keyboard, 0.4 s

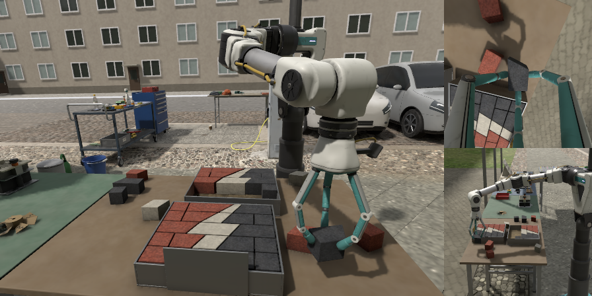R 196 305 407, 0 100 0, -33 0 -94, 46, tips 0 -30 198, 25 16 199, -24 15 199. Base. Camera 404, -1 28 96, 100 2 0

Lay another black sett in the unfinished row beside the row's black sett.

> a18 r6 w52 e33 x15 index 0 -1 -1
